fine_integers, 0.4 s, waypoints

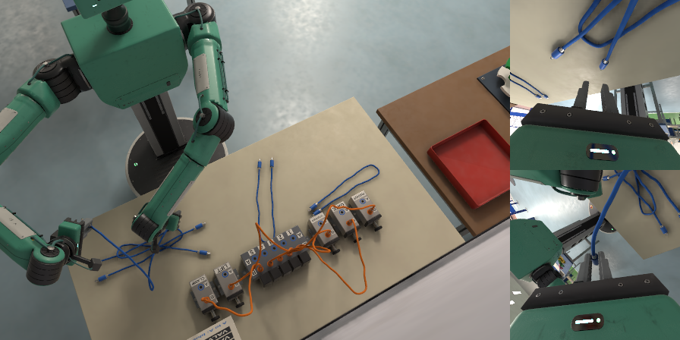R 546 -332 329, -58 36 -73, 50 -55 -67, 13. L 524 -111 78, -37 40 -84, -73 -69 -1, 24. Base. Camera 1057 -62 1389, -37 19 -91, 47 88 -1
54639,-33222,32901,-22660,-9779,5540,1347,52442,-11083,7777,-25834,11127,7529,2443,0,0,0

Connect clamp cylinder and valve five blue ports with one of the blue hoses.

54627,-33171,32981,-22660,-9785,5528,43,52711,-12795,5480,-26429,10156,7597,2443,10,1,-1
